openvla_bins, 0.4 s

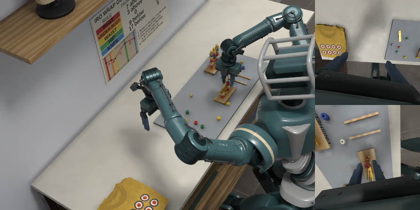R 333 -109 2013, 10 68 72, 82 35 -44, 30. L 1 49 1624, 10 69 72, 68 -58 46, 110. Base. Camera 2289, -10 -69 -72

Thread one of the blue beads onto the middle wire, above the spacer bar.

126 116 115 128 128 128 72 128 128 128 128 128 128 255 128 128 128
